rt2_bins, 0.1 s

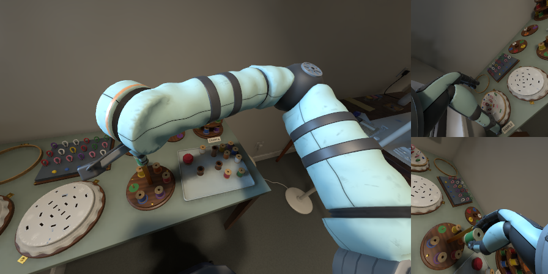R 451 32 231, 0 -1 -100, 95 31 -1, 19, tips 12 22 105, 21 54 106, 5 54 105. L 349 440 339, -1 0 -100, -100 0 1, 81, tips 13 10 103, 18 -89 104, 3 -90 105. Base. Head -20 31. Camera 211 -28 520, 65 -29 -71, -33 -94 9

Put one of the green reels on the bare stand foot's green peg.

0 133 141 116 128 128 122 241 128 128 128 128 128 128 128 128 128 128 128 128 128 128 128 0 128 128 128 128 128 128 128 128 128 128 128 128 128 128
